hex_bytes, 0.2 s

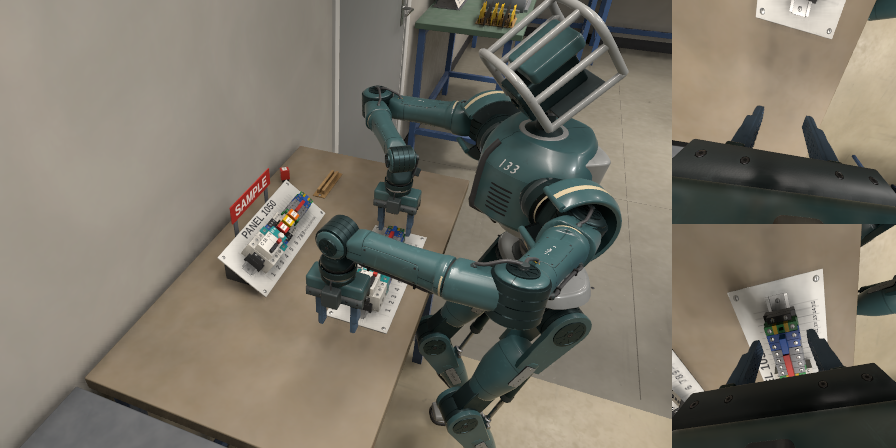R 158 846 1091, 1 100 1, 93 0 -36, 62. L 8 773 703, 1 100 0, 93 -1 -37, 55. Base. Camera 915, 0 61 79, 100 -1 0

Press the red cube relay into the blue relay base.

83B77E71B7FB8018C76FE80080080080080080080B800800800
